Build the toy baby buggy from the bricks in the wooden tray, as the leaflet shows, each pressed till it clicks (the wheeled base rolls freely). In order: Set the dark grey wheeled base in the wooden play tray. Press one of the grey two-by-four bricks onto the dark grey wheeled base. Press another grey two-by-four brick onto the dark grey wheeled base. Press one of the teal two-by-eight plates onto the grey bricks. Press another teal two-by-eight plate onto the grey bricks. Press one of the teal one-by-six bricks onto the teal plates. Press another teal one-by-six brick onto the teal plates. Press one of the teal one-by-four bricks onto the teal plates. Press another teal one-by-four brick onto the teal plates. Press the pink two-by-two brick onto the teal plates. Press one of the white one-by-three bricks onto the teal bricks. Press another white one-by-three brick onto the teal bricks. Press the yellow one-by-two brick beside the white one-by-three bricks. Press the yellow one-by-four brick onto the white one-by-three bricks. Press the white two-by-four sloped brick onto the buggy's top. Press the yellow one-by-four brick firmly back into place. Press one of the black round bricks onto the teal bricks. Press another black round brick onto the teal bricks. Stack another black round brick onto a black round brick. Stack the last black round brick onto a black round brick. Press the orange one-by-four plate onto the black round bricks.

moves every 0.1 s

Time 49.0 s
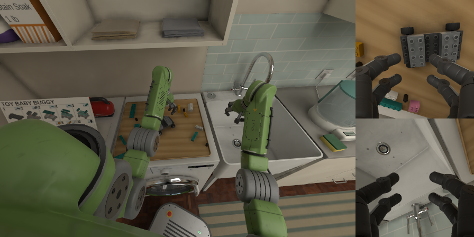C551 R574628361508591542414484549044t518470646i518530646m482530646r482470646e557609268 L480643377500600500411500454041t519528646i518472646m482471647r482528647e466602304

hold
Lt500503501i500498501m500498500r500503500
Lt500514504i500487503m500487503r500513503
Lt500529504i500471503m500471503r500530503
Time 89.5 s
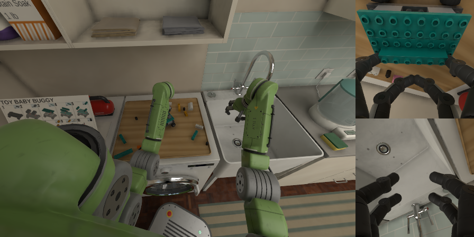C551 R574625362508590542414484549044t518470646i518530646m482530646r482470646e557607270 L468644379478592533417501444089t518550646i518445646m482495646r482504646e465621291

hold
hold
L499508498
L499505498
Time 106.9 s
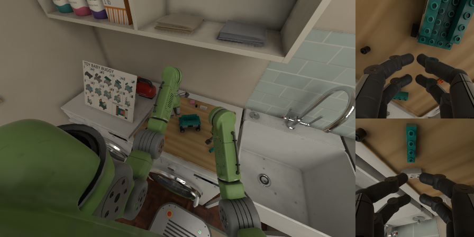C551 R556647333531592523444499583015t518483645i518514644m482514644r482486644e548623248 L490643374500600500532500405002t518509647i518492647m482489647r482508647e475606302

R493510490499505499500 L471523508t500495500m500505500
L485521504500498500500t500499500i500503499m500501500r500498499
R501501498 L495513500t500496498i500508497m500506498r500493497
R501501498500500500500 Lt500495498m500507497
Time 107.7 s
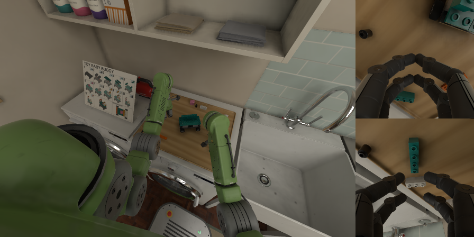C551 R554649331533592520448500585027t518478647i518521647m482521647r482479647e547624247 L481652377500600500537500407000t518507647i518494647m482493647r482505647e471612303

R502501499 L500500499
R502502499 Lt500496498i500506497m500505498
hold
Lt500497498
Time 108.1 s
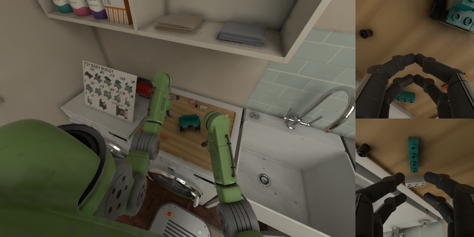C551 R554649331533592520448500585027t518478647i518521647m482521647r482479647e547624247 L481652377500600500537500407000t518507647i518495647m482492647r482505647e471612303

Lr500495497
hold
R501506498 Li500505497
R501514498
R501520498 Lr500495498
R501522498 Li500505498m500504498
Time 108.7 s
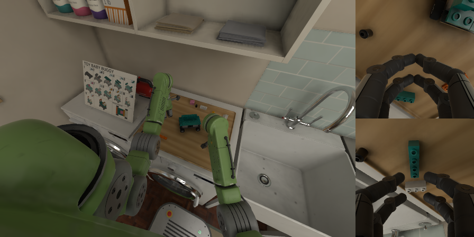C551 R554654331533592520448500585027t518478647i518521647m482521647r482479647e547626246 L481652378500600500537500407000t518507646i518494647m482493647r482505646e471612303

R501520498e495510506
R500515498e495507507
R500508498e495501507 Lt500498499m500504498
Li500505498
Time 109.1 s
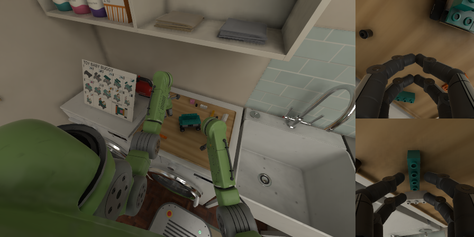C551 R554658331533592520448500585027t518478647i518521647m482521647r482479647e547628245 L481650377500600500537500407000t518507646i518494647m482492646r482505646e471610303

Lt500498498r500496498
hold
Rt500506500i500494500m500494500r500506500
hold
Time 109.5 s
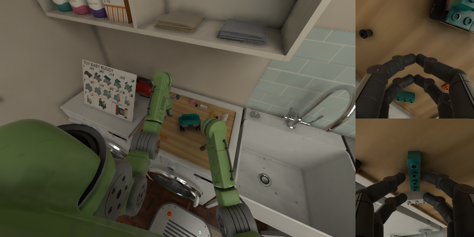C551 R554658331533592520448500585022t518481647i518519647m482519647r482481647e547628245 L481650378500600500537500407000t518508646i518495647m482493646r482505646e471611303

Rt500506500i500494500m500494500r500506500 Lt500497499i500504498
R501501499t500506500i500494500m500494500r500506500
Rt500505500i500494500m500494500r500506500
Rt500501500i500499500m500494500r500506500
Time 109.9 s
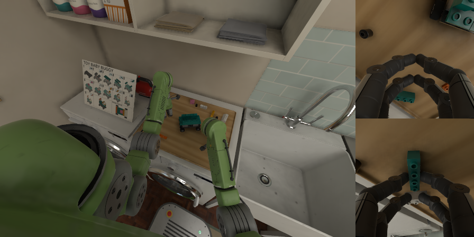C551 R554658331533592520448500585013t518486647i518514648m482512647r482488647e547628245 L481650378500600500537500407000t518507646i518495646m482493646r482505646e471611303

Ri500499499m500494499r500506499
Rm500494500r500506500 Lm500503498
Rt500503499i500496499m500498499r500502499
Rt500514494i500480492m500484492r500516492
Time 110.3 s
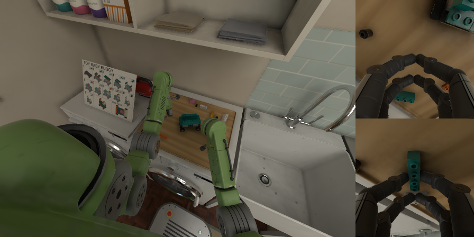C551 R554659331533592520448500585012t518486647i518514647m482507647r482493647e547628245 L481650378500600500537500407000t518507646i518495646m482492646r482505646e471611303

Rt500524487i500466481m500471480r500529480
Rt500531482i500458472m500463472r500537472 Lt500498499
Rm500465473r500536473
Rt500529483m500465474r500535474
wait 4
R501501498
hold
R501501498
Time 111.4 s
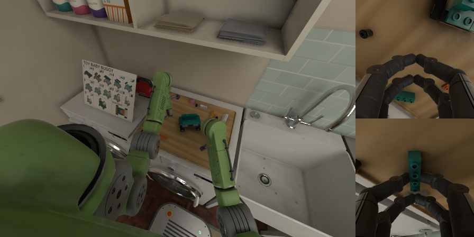C551 R554659331533592520448500585009t518488646i518513647m482505644r482495645e547628244 L481650378500600500537500407000t518508646i518495646m482492646r482505646e471611303

Li500503498
hold
R501499499 L501500498501502500500
R500490500 L502498498501509500500
R498479504500498500500 L504497498502519500500
R493471514498489502500 L507495498503532500500r500497498
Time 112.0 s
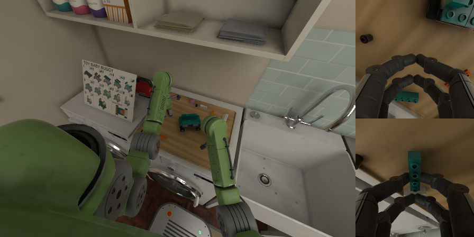C551 R554654332533592521447500585009t518488646i518513647m482505644r482495645e547627246 L482650378500600502525501403000t518508646i518494646m482492646r482505646e472610303

R488469526497479503500 L509495497504541500500
R483470537497471504500 L509493498505546500500
R479474544498465504500 L509493498506547501500
R476477549499462503500 L509493498506547502500i500504499
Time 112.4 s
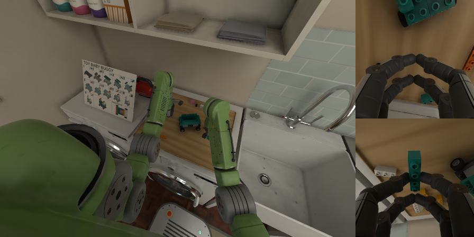C551 R546642347520594527419500558009t518488646i518513647m482505644r482495645e546617259 L485647378503600508462508408000t518508646i518494646m482492646r482505646e472610299

R476480550501461502500 L510494497506547502500
R476483548504461502500 L510494498507548503500e496495496
R478488544506462502500e494484521 L510494498507548504500e496494496
R483496534506471501500e494481525 L510494497507547505500e496497501
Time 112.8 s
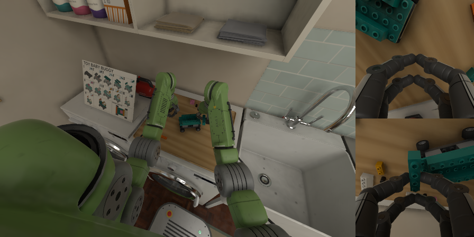C551 R536636367500594535400498507009t518488646i518513647m482505644r482495645e546608273 L489645377506599514412512454000t518508646i518495646m482492646r482505646e472608295

R488504524504481500500e494489515 L510495497508547506500e496498497
R493508513503490500500e493491513 L510494498509547507500e496498499
R498510504 L510495497509547508500
R500507499 L510494497509546508500
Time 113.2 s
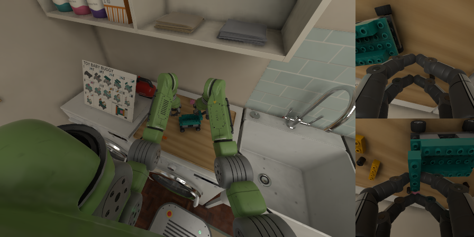C551 R532638375494592538401498489009t518488646i518513647m482505644r482495645e546606277 L493642377509597521402504521000t518508646i518495646m482492646r482505646e473608292

L509494498509546509500
R501501498 L509495498509546510500
L510496498510546510500
L510496498510546511500
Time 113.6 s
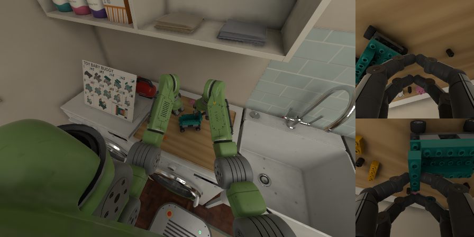C551 R532638375494592538401498489009t518488646i518513647m482505644r482495645e546606277 L497640377512595527437486576000t518508646i518495646m482492646r482505646e473608289

L509497498511546512500
L507498498511545513500
L507499498511545514500e496507497
L507499498512543514500e496507497
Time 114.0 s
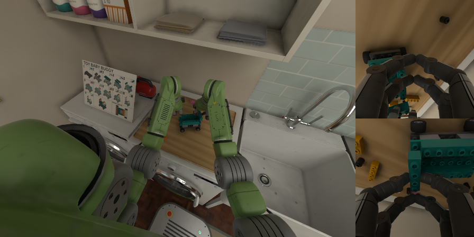C551 R532638375494592538401498489009t518488646i518513647m482505644r482495645e546606277 L500639377514593533491468594000t518508646i518495646m482492646r482505646e473608286

L507501498511539513500e495505496
L507503498507525508500e496503498
L506508498e497504501
L504509499e497505504
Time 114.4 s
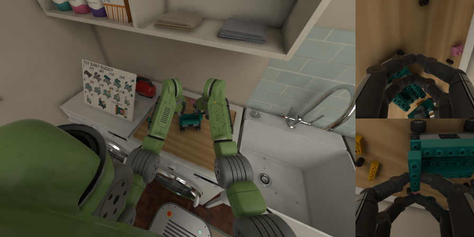C551 R532637375494592538401498489009t518488646i518513647m482505644r482495645e546606277 L503639377517591537538459583000t518508646i518495646m482492646r482505646e472609284

L502507499
hold
L501501498
hold
hold
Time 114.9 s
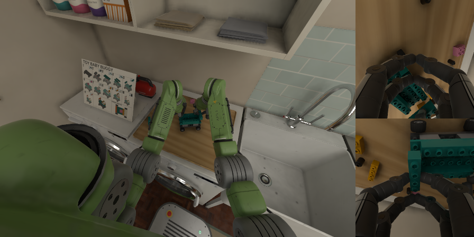C551 R532637375494592538401498489009t518488646i518513647m482505644r482495645e546605277 L503640377517591537537459583000t518508646i518495646m482492646r482505646e472609283

hold
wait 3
R501505497
R501510497t500528484i500458471e494495503 L502501499
R500512497
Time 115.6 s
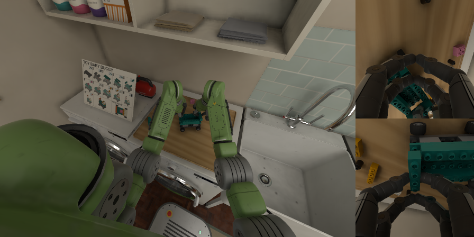C551 R532639375494592538401498489009t518488646i518513647m482505644r482495645e546606276 L503641377517591537537459583000t518508646i518495646m482492645r482505646e472609283

R500510498
R500507498
R500503498
R500503498
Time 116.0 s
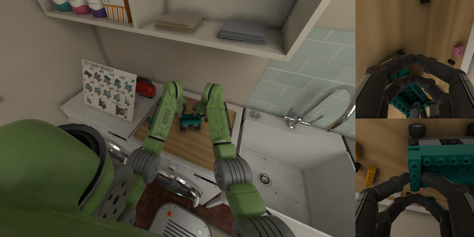C551 R531643375494592538401498489009t518488646i518513647m482505644r482495645e546608276 L504641378517591537537459583000t518508646i518495646m482493645r482505646e472610283

R500505497
L501500498
hold
hold
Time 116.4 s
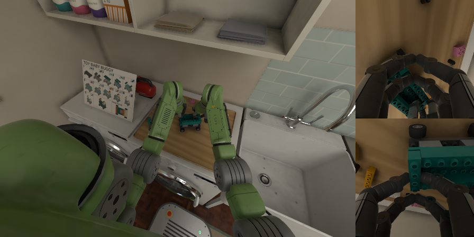C551 R531643375494592538401498489009t518488646i518513647m482505644r482495645e546608275 L504641377517591537537459583000t518508646i518495646m482493645r482505646e472610283

hold
R502504498
R502507498
R501509498
R501511497
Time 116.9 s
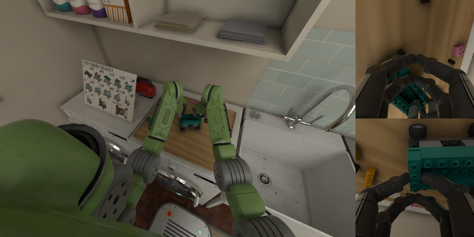C551 R531644376494592539401498489009t518488646i518513646m482505644r482495645e546608276 L504641378517591537537459583000t518508646i518495646m482492645r482505646e473610284

hold
hold
R502504498
R502501498t500522489i500467481m500472482r500528482
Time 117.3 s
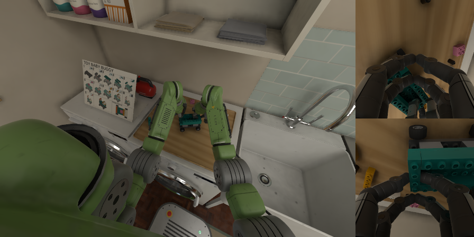C551 R531645376494592538401498489009t518488646i518513646m482505644r482495645e546609276 L504641378517591537537459583000t518508646i518495646m482492645r482505646e473610284

R501500498t500508497i500488495m500490495r500510495
Rt500499500i500500501m500501500r500499500
Rt500499500i500501500
Rt500498500i500501500m500501500r500499500
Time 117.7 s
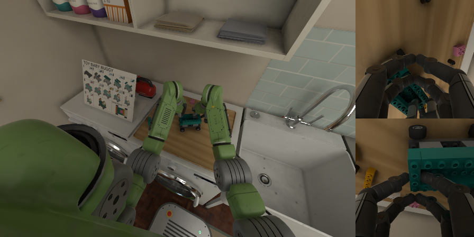C551 R531644375494592538401498489013t518486646i518515647m482507645r482493645e546608276 L504641377517591537537459583000t518508646i518495646m482492645r482505646e472610283

Rt500498499i500501499m500501499r500499499
Rt500495499i500505499m500507500r500493500
Rt500493500i500507500m500511501r500489501
Rt500495501i500506500m500511502r500489502
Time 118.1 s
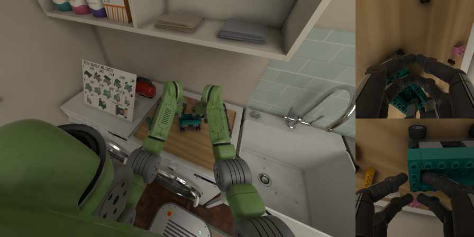C551 R531644375494592538401498489022t518481646i518519646m482512645r482487645e546608275 L504641377517591537537459583000t518508646i518495646m482492645r482505646e472610283

Rt500499501i500502500
R502498497t500502501i500497500m500498501r500502501 L500499498i500503498m500502499
R503489497t500505500i500495500 L496489498
R507479495t500506500m500495500r500505500 L491480499500498500500r500497499e495496509
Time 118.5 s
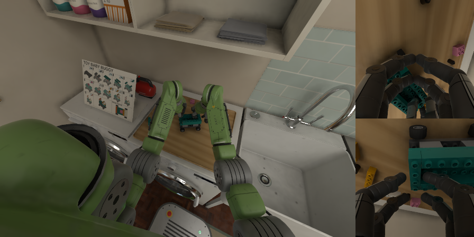C551 R531643375494592538401498489022t518481647i518519647m482516647r482484647e546608275 L503640377517591537537459583000t518508646i518494646m482492646r482505646e472609283

R521478488t500506500i500495500m500494500r500506500 L484482499498485496500t500503500i500498500m500498500r500503500e494500509
R535486481t500505500i500495500m500494500r500506500 L479490499496471492500t500511501i500488501m500489501r500513501
R538496481t500506500i500495500m500494500r500506500 L474498499494461489500t500516501i500482501m500484501r500519501
R531502484t500506500i500495500m500494500r500506500 L470503499494457488500i500484501
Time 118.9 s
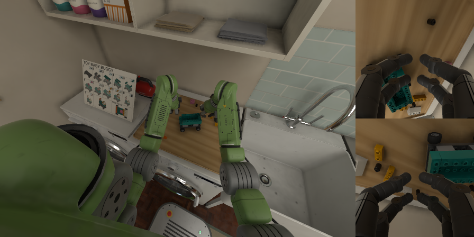C551 R543636369494592539401498489009t518489647i518513647m482510647r482490647e551609272 L494634378513592538502462592016t518517647i518485647m482484646r482515646e471609285

R517504490t500505500i500495500m500494500r500506500 L466507499495456488500r500509500
R506502496t500505500i500495500 L464510500496455488500i500497500m500498500r500503500
Ri500495500r500503499 L463511500498455487500t500500499
Ri500495500 L463512499499455487500t500499500r500499500
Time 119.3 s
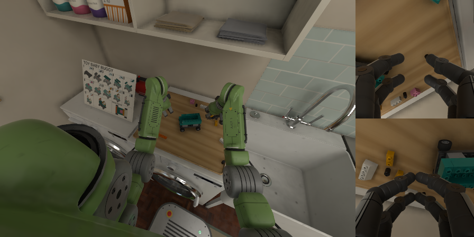C551 R547637367494592538401498489000t518494647i518509647m482507648r482493648e553610271 L479638378506592538439473575032t518524647i518476647m482476647r482524647e467614284

Rt500507496i500490495m500488494r500512494 L463513499499455488500i500501500m500501500
Rt500508496i500489495m500487494r500513494 L464514499499455488500
Rt500504498i500496498m500494497r500507497 L465514499501456487500
Ri500495498m500493497r500507497 L466514499502458488500t500499500i500501500m500501500r500499500e489508503
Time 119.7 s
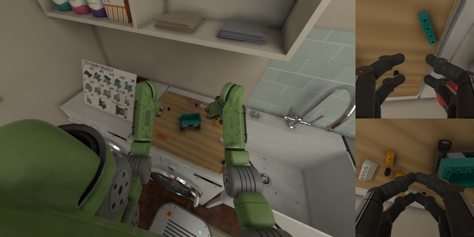C551 R547637367494592538401498489000t518495647i518507647m482506647r482494647e553610271 L463644379498592539403489522030t518523647i518477647m482477647r482523646e464619283

Ri500496498m500494497 L472512499501466490500
Rr500506497 L480509499501475493500
L490504499501486497500
Rt500503498m500494497 L498502498
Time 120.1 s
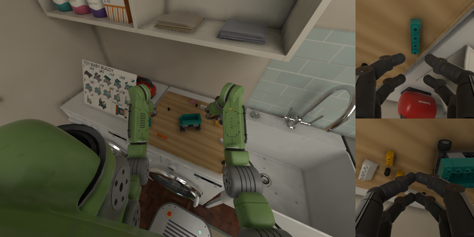C551 R547637367494592538401498489000t518495647i518508647m482506647r482494647e553610271 L454648379494592538401500484028t518522647i518478647m482478646r482522646e462621282

hold
L502500498500500500500
Ri500496498 L501501498
Rm500495497r500505497 L501508499
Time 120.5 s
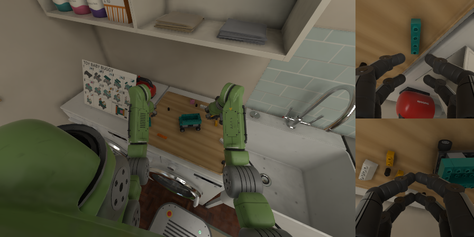C551 R547637367494592538401498489000t518495646i518508646m482506647r482494647e553610271 L453648379493592538401500483028t518522647i518478647m482478646r482522646e462621282

L501517499
Rt500503499 L501522499
Rm500495498r500505498 L501521499
L501516499
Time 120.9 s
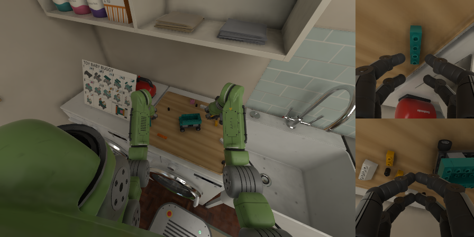C551 R547637367494592538401498489000t518495646i518508646m482506646r482494646e553610271 L454656379493592538401500483028t518522647i518478647m482478646r482522646e462624281

L501511498
hold
Rt500502498 L501502498
hold
Rr500504498 Lt500495500i500506500m500505500r500495500
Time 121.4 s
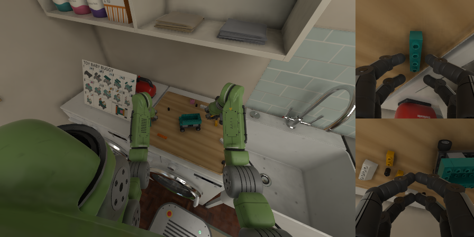C551 R547637367494592538401498489000t518495646i518508646m482506646r482494646e553610271 L454658379493592538401500483028t518522647i518478647m482478646r482522646e462625280

Rt500503499m500496498
Ri500497499 Lt500495500i500506500m500505500r500495500
Lt500495500i500506500m500505500r500495500
Lt500495500i500506500m500505500r500495500
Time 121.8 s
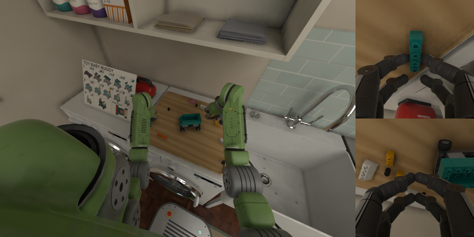C551 R547637367494592538401498489000t518495646i518508646m482506646r482494646e553610271 L454658379493592538401500483016t518516647i518485647m482483647r482517646e462625280

Lt500495500i500506500m500505500r500495500
Lt500500499i500501499m500505500r500495500
Lt500501499m500505500r500495500
Lm500505500r500495500
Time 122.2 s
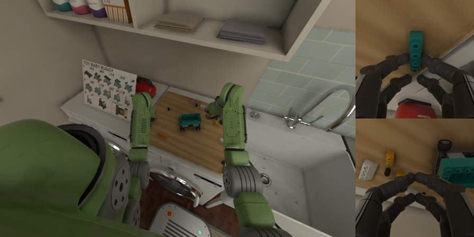C551 R547637367494592538401498489000t518495646i518508646m482506646r482494646e553610271 L454658379493592538401500483014t518515647i518486647m482489647r482511647e462625280

Rt500502499 Lm500505500r500495500
Lm500505500r500495500
Lt500494498i500509497m500508496r500492496
Lt500483492i500525487m500523486r500477486
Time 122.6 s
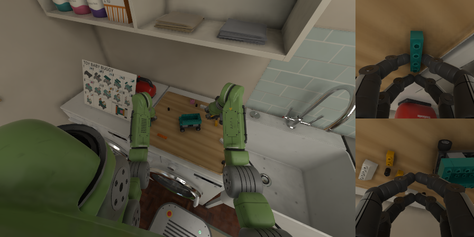C551 R547637367494592538401498489000t518495646i518508646m482506646r482494646e553610271 L454658379493592538401500483013t518515646i518486646m482494647r482506647e462625280

Lt500473486i500537477m500535475r500466475
Lt500472484i500539474m500536472r500464472
Rr500503498 Lm500536473r500464473
hold
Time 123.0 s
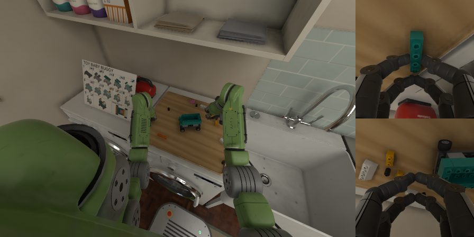C551 R547637367494592538401498489000t518495646i518508646m482506646r482494646e553610271 L454658379493592538401500483009t518513645i518488645m482495645r482505645e462625280

Lr500465474
hold
R500500498501496499500 L502494498
R498500498503489496500 L504484498
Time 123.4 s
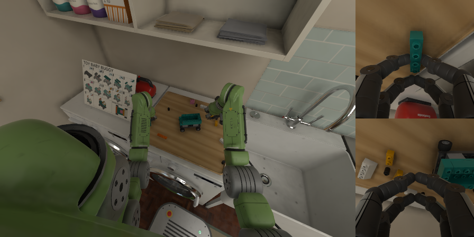C551 R547637367494592539401499485000t518495646i518508646m482506646r482493646e553611270 L454657379493592539401500483009t518513645i518488645m482495645r482505645e462625280

R496500497505480491500 L513474497500501500500
R493499496508472487500 L528467495
R491499496509466484500 L541467493500502500500
R491499496510463481500 L551471492499502500500
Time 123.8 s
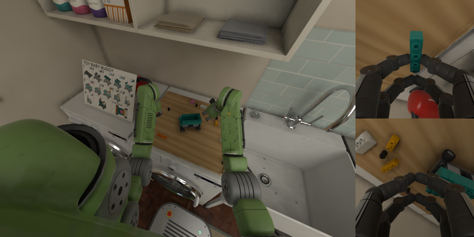C551 R543636367494589546418522447000t518494646i518508646m482506646r482493646e552613267 L466644377494592539401500485009t518513645i518488645m482495645r482505645e465621282

R491500497510463480500t500503499 L555476492499502500500
R490500497510464479500 L557480492499502500500
R490501497510464478500 L557483492499502500500
R491502497510464477500 L554487492499502500500
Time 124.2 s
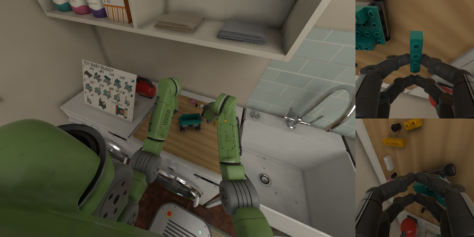C551 R539636367494583555466550421000t518495646i518508646m482506646r482493646e550617261 L489636375494593538401499488009t518513645i518488645m482495645r482505645e473616285

R493504497510467478500m500497499e493503498 L547493493499502500500e512491508
R493507497508473481500e492506494 L536501494
R495509497506482486500e493505496 L523506496
R497511497503491493500m500497498e494503500 L511509498500501499500
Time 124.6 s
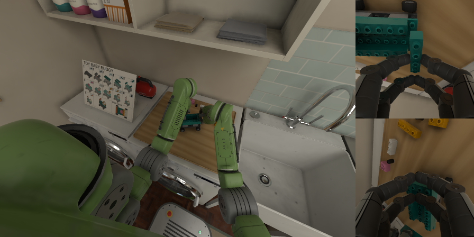C551 R536639366494579561507561421000t518495646i518508646m482506646r482493646e548621256 L502636373495593537401499489009t518513645i518488645m482495645r482505645e478613287

R499509498e495500502 L504507498
R500508499e495498504 L501504498
R501505498t500502499
hold
